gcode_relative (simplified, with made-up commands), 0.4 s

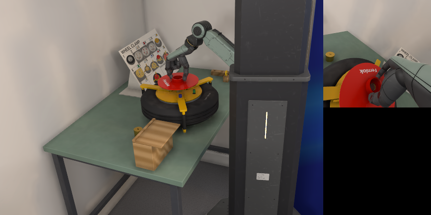R 240 384 950, 0 0 -100, 29 96 0, 31, tips 19 21 149, 21 88 150, 8 54 76, -13 52 67. Base. Camera -1329 93 1647, 86 21 -47, 19 -98 -8

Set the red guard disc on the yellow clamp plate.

G91 G1 X0.4 Y0.1 Z-4.4 A0.0 B0.0 C0.0 S15.2
